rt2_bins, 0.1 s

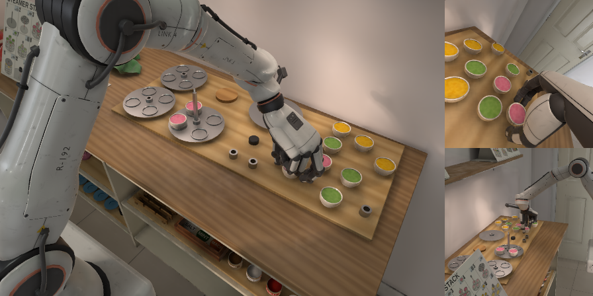R 632 -200 889, 0 0 -100, -8 -100 0, 61, tips 21 25 177, 33 107 178, 9 107 178, -14 57 94, -31 56 84. Base. Camera 55 -348 1514, 60 39 -70, 55 -83 1

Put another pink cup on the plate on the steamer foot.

0 128 128 128 128 128 128 146 128 130 128 128 126 128 128 126 128 128 128 128 128 128 128 128 128 128
